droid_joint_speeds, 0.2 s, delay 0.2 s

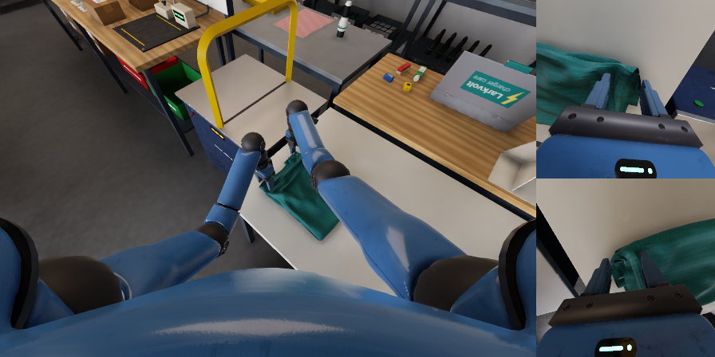R joints -11 47 40 -7 -96 -126, 651 -134 42, -12 -14 -98, -68 -71 19, 52. L joints -21 20 87 12 -109 -19, 502 10 43, -10 -17 -98, 68 70 -19, 52. Torso joints 667. Base. Head 0 60. Camera 97 0 776, 50 0 -87, 0 -100 0

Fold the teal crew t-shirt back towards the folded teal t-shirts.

[0.01, 0.05, -0.19, 0.07, 0.16, 0.05, 0.38, -0.01, 0.01, -0.12, -0.06, 0.09, -0.02, 0.41, 0.000, 0.000, 0.000, 0.00, 0.00, 0.00]
